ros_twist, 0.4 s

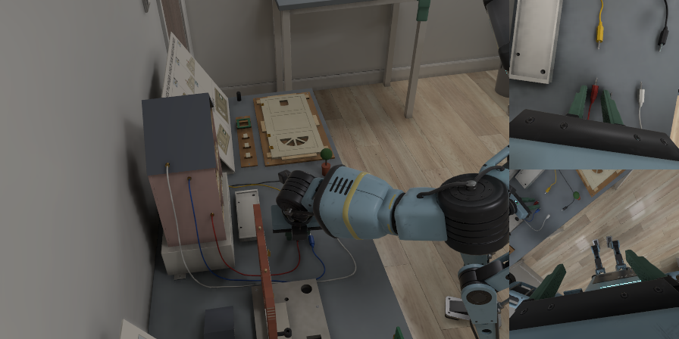R 359 67 447, 0 0 -100, 0 -100 0, 110. L 574 361 15, 11 -36 -93, -95 -30 0, 27. Camera 412 1080 793, 26 -74 -62, -96 -27 -8

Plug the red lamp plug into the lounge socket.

right_twist: {linear: {x: 0.000, y: 0.000, z: 0.000}, angular: {x: 0.00, y: 0.00, z: 0.00}}
right_gripper: {position: 0.110}
left_twist: {linear: {x: 0.000, y: 0.000, z: -0.007}, angular: {x: 0.00, y: -0.01, z: 0.00}}
left_gripper: {position: 0.000}
